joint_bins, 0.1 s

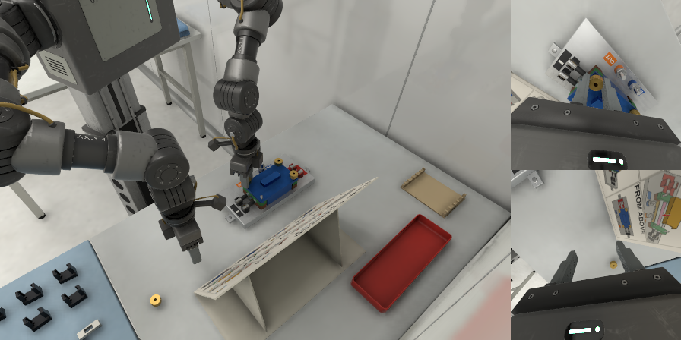R joints 94 36 -120 97 -63 0 -90, 521 -301 122, 0 0 -100, 87 -49 0, 71. L joints 93 -14 -131 75 -50 12 -166, 503 -33 79, 0 0 -100, -21 98 0, 23. Torso joints 882. Base. Camera 873 -543 797, -38 57 -73, 85 53 -2

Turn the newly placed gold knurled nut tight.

128 128 128 128 128 128 128 164 128 128 128 128 128 128 128 1 128 128 128 128
